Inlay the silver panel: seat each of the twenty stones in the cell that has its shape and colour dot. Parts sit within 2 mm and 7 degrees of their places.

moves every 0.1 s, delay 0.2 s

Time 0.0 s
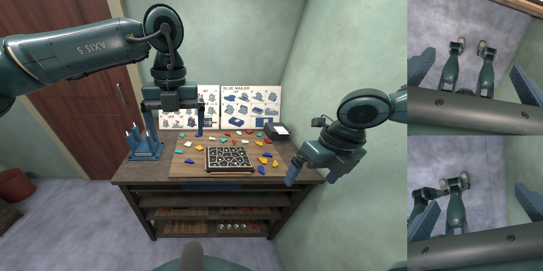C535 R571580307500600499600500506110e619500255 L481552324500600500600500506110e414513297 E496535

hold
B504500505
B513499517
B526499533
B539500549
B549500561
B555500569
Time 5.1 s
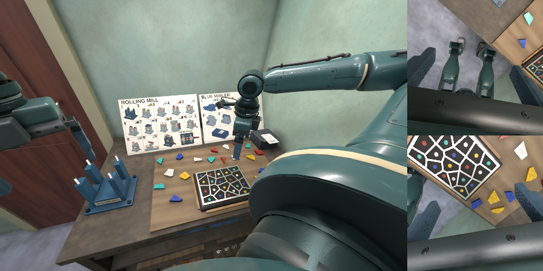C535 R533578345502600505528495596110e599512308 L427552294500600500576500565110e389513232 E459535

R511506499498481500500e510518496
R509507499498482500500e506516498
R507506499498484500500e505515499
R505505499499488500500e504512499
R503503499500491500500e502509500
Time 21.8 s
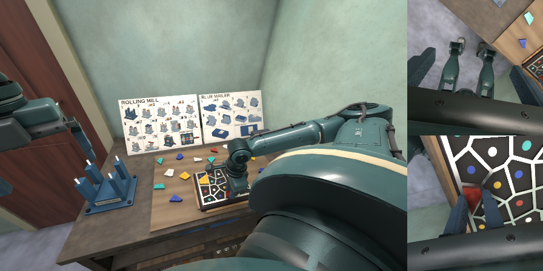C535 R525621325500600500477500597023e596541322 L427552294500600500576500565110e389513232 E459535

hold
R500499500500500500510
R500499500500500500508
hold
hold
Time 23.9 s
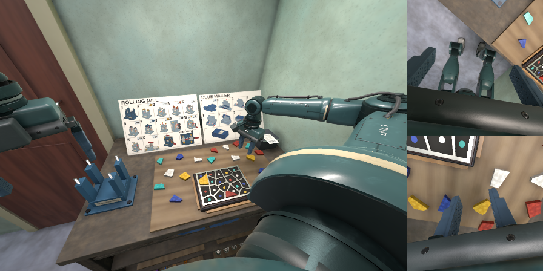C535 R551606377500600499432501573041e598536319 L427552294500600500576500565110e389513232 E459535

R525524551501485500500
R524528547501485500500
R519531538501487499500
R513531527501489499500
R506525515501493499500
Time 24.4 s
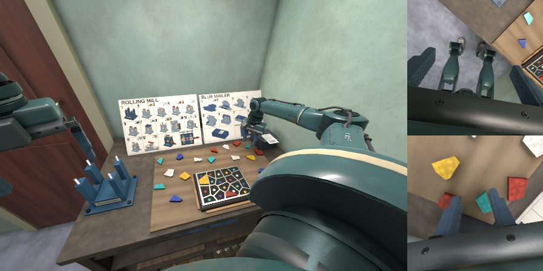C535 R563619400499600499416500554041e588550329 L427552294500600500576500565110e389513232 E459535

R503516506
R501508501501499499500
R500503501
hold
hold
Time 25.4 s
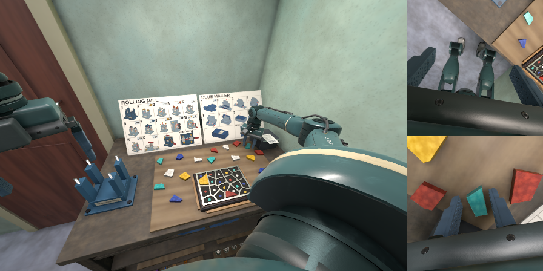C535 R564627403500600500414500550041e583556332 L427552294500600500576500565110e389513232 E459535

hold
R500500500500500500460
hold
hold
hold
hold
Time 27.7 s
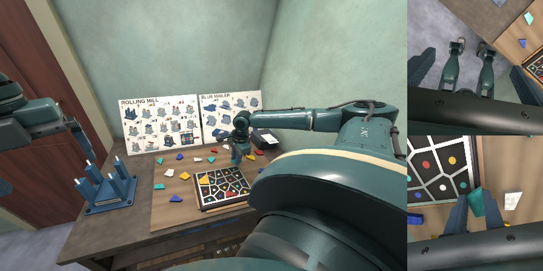C535 R533616357500600500473500596023e596540322 L427552294500600500576500565110e389513232 E459535

R497505496
hold
hold
R500503501
R500507501
R500513500
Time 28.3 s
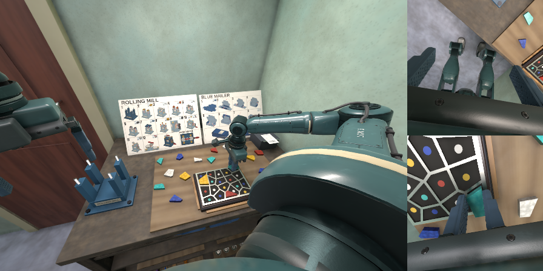C535 R531618355500600500476500597023e595541323 L427552294500600500576500565110e389513232 E459535

R500514500
R500506500
R500502500
R500501499
hold
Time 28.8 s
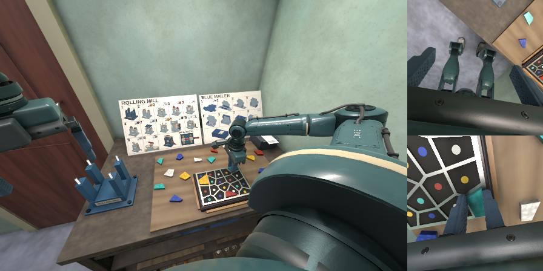C535 R532621356500600500476500597023e595542323 L427552294500600500576500565110e389513232 E459535

hold
R500501500500500500510
R500501500500500500508
R500500500
hold
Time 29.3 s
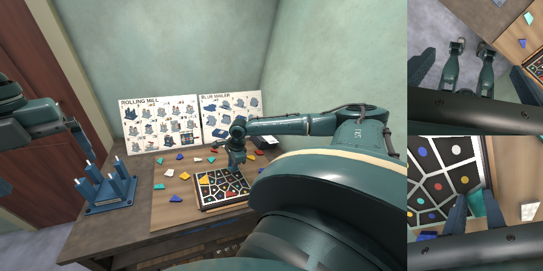C535 R531621356500600500476500597033e595542323 L427552294500600500576500565110e389513232 E459535

hold
R500500500
hold
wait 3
R500490501500501500519
R500479504500504500500
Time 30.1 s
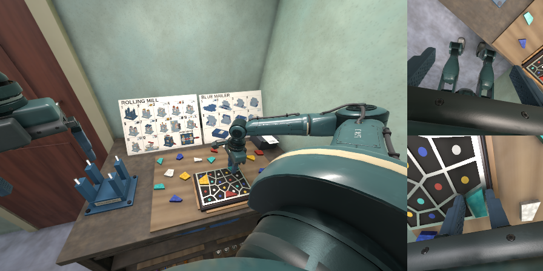C535 R532621355500600500476500597031e595542323 L427552294500600500576500565110e389513232 E459535

R500467513500511500500
R500464524500518500500
R501472540500524500500
R501486552499527500500
R501503559500528500500e474527522
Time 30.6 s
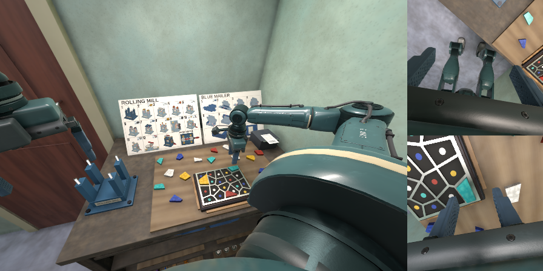C535 R532606368500600500505500600050e594543324 L427552294500600500576500565110e389513232 E459535

R501515559500529500500e470528521
R501524557501529500500e466527521
R502531551500528500500
R501532542501525499500
R501531531501520499500
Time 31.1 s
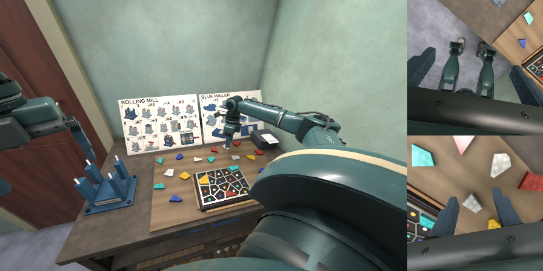C535 R533615397499600498553502585050e578557335 L427552294500600500576500565110e389513232 E459535

R501524518502513499500
R501516509502506500500
R501508503501502500500
R501503501
hold
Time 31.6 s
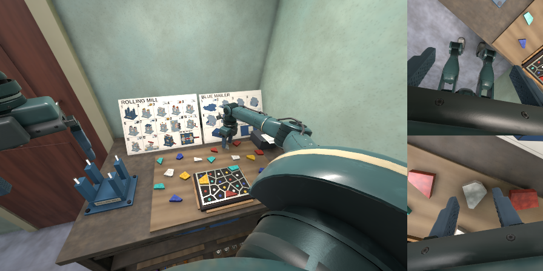C535 R533624403500600499566501575050e569562338 L427552294500600500576500565110e389513232 E459535

hold
R500505500
R500509500500501500500
R500508500
hold
hold
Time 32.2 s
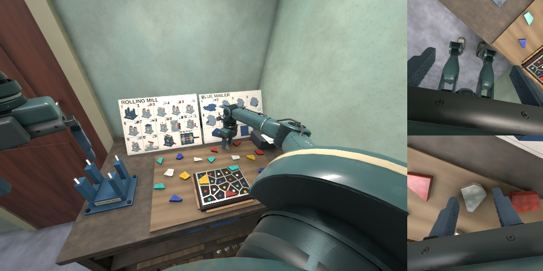C535 R533627403500600500567500574050e569563338 L427552294500600500576500565110e389513232 E459535

hold
R499500500500500500460
R499500500500500500460
R500500500500500500460
R500500500500500500461
hold
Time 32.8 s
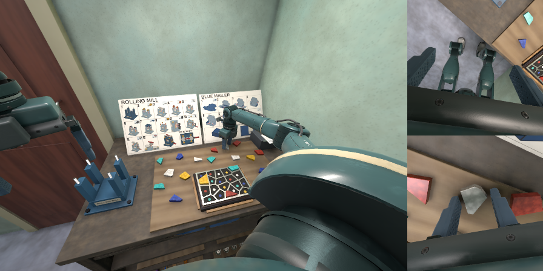C535 R533627403500600500567500574033e569563338 L427552294500600500576500565110e389513232 E459535

hold
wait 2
R498493493
R495487484500502500500
R491482470500507500500
R487482457500512500500
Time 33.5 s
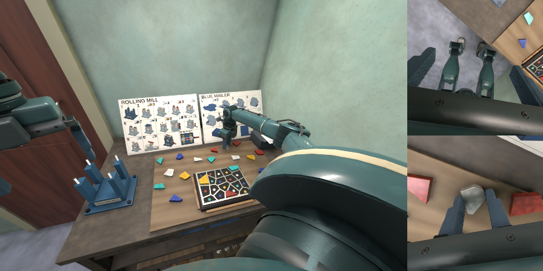C535 R532624400500600500568500574032e572562337 L427552294500600500576500565110e389513232 E459535

R485483447500516500500
R483485443499518500500
R482487440499519500500
R481488439499519500500
R482490439499519501500
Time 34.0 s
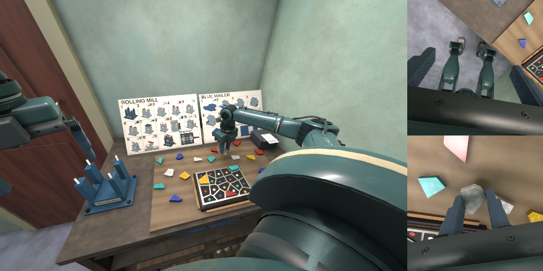C535 R524616374501600501585499552032e585554331 L427552294500600500576500565110e389513232 E459535

R482492439499519501500
R481495439499519500500
R481499441499519500500
R484504448499517500500
R488507459499513500500
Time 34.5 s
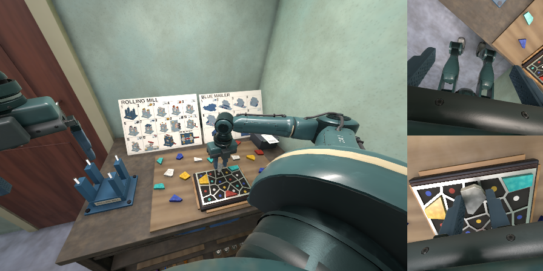C535 R515612346501600501597499524032e588552329 L427552294500600500576500565110e389513232 E459535

R492509474499508500500
R496510487499504500500
R498507495
R499502499500501501500
R500500500
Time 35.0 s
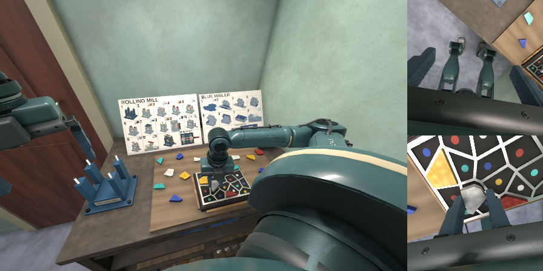C535 R510616330501600500600499507032e585557330 L427552294500600500576500565110e389513232 E459535

hold
R500501500e499497501
R500505501
R500510501
R500515500
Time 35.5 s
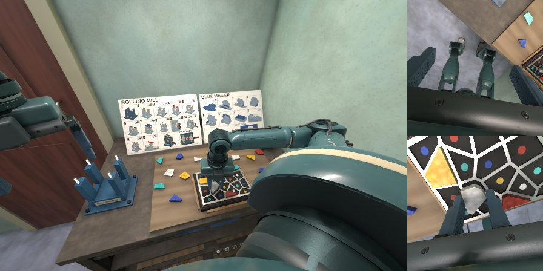C535 R510617331500600500600500507032e585556330 L427552294500600500576500565110e389513232 E459535

R500515500
R500506500
R500502500
R500501500
hold
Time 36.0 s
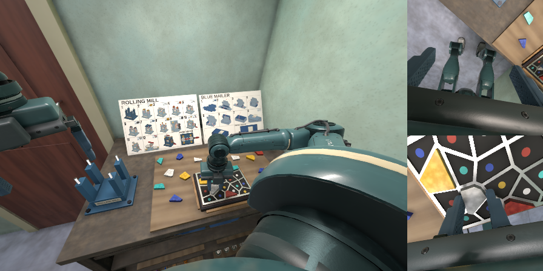C535 R510620331500600500600500507032e585557330 L427552294500600500576500565110e389513232 E459535

hold
R500501500500500500510
R500501500500500500508
hold
hold
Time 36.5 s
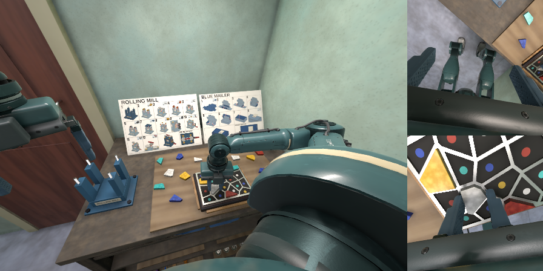C535 R510621330500600500600500507041e585557330 L427552294500600500576500565110e389513232 E459535

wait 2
R499488501500501500514
R497476502500504500500
R490463507500513500500
R481458514500523500500
R466465525500530500500
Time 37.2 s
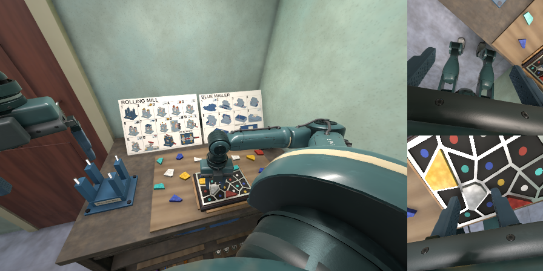C535 R509612332500600500600500499054e584556331 L427552294500600500576500565110e389513232 E459535

R454482532499534500500
R449504536499536500500
R452522534500536499500
R462532527501532499500e462519504
R474535518501525500500e476514500
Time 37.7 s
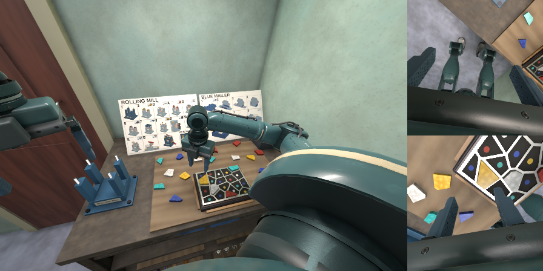C535 R489605346500600499585499448054e560568340 L427552294500600500576500565110e389513232 E459535

R487529510501516501500
R495520505501508501500
R499509502
hold
hold
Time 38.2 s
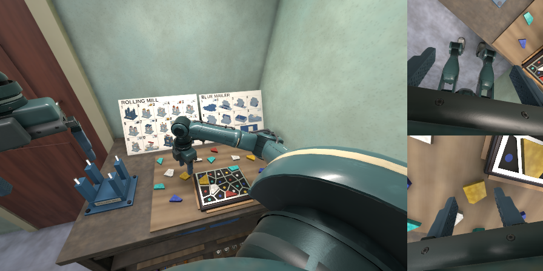C535 R480618353500600500564500423054e553573339 L427552294500600500576500565110e389513232 E459535

R500501500500500500500
R500502500
R500507500
R499513499
R499516499
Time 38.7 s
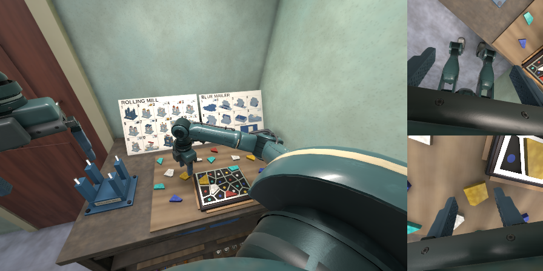C535 R480619353500600500564500423054e553574339 L427552294500600500576500565110e389513232 E459535

R499516500
R500513500
R500510500
R500505500500499500500
hold
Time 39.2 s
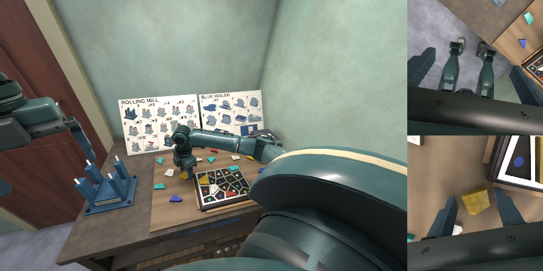C535 R479627353500600500564500423054e553576338 L427552294500600500576500565110e389513232 E459535

R500500500
hold
R500500500500500500460
R500500500500500500460
R500500500500500500460
R500500500500500500460
R500500500500500500490
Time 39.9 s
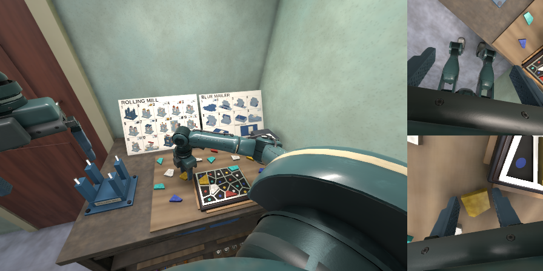C535 R479627352500600500564499424039e553576338 L427552294500600500576500565110e389513232 E459535

R500500500500500500490
R500500500500500500490
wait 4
R500494500500498500500
R501486500500494500500
R503477500500483500500
R506471500500470500500
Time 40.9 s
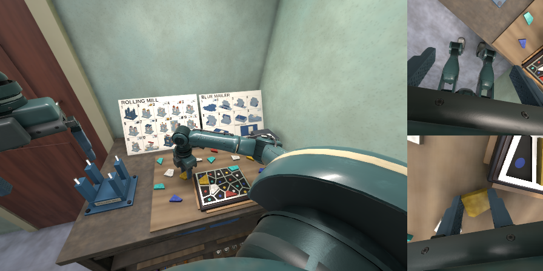C535 R480624352500600500567500426037e553575338 L427552294500600500576500565110e389513232 E459535

R512468500500460500500
R518467500500454500500
R524470500500452500500
R528475499500452500500
R532481499500451500500
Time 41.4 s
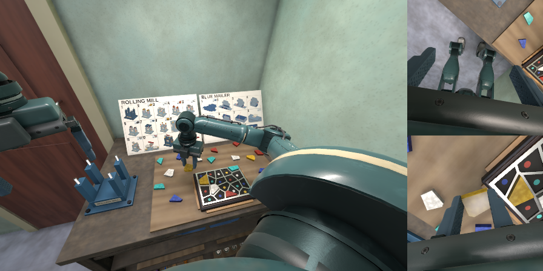C535 R487609352500600500599500487037e560567340 L427552294500600500576500565110e389513232 E459535

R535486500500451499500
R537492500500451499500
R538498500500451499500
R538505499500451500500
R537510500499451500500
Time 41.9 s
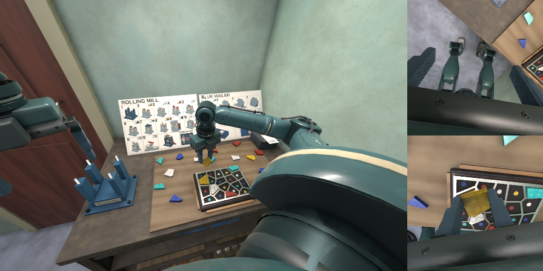C535 R507603352500600501567499574037e578557335 L427552294500600500576500565110e389513232 E459535

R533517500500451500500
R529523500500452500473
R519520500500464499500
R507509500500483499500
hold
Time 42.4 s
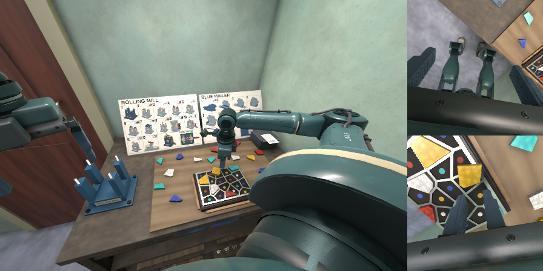C535 R521611352500600500498500600011e591547327 L427552294500600500576500565110e389513232 E459535

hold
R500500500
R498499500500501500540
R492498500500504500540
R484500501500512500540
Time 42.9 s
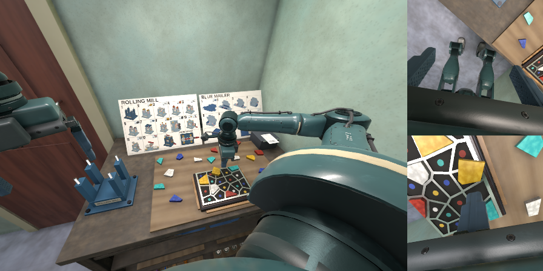C535 R520611352500600500498500600004e591547327 L427552294500600500576500565110e389513232 E459535

R478508501500528500540
R478514501500535500535
R486514500500526500500
R494510500500512500500
R499505500500504500500
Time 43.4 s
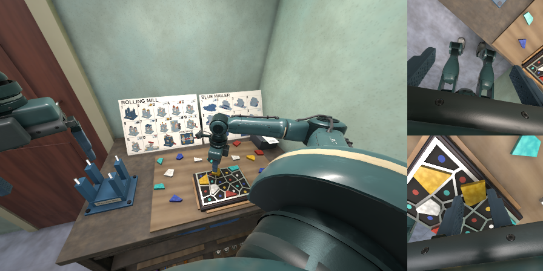C535 R512615352500600500537500593044e584556331 L427552294500600500576500565110e389513232 E459535

hold
hold
R500504500
R499507500
R499508500
R500506500
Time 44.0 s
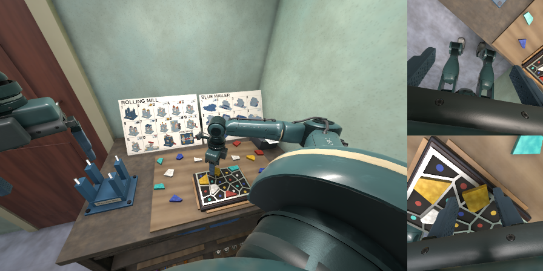C535 R511618352501600500540500591052e583557331 L427552294500600500576500565110e389513232 E459535

hold
R500501500
hold
hold
R500500500500500500460
R500500500500500500460
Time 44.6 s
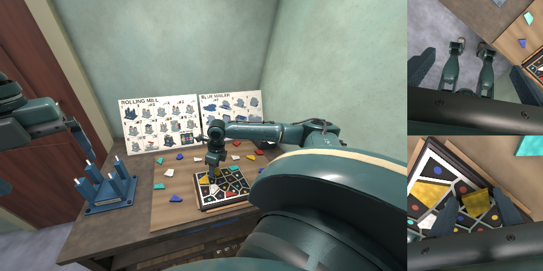C535 R511620352500600500540500592052e583557331 L427552294500600500576500565110e389513232 E459535

R500500500500500500460
R500500500500500500460
R500500500500500500490
R500500500500500500490
R500500500500500500490
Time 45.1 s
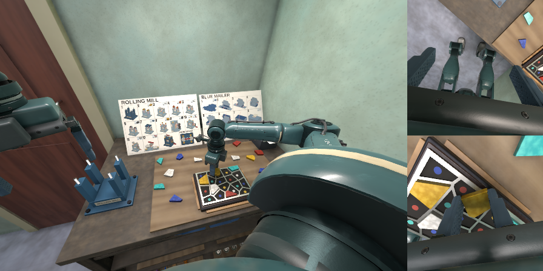C535 R511620352500600500540500592037e583557331 L427552294500600500576500565110e389513232 E459535

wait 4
R503496500500497500500
R507491500500493500500
R514489500500480500500
R520490499500467500500
R522495499500461500500
R520499499500464500500
R513503499500476500500
